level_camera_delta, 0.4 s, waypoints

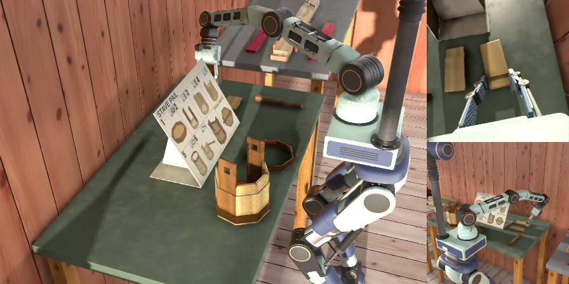R -62 1006 1827, -10 88 -46, -98 0 21, 57. Base. Camera 1856, -2 57 82, 100 3 0

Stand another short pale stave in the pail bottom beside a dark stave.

R503481501506497499490 B500500500
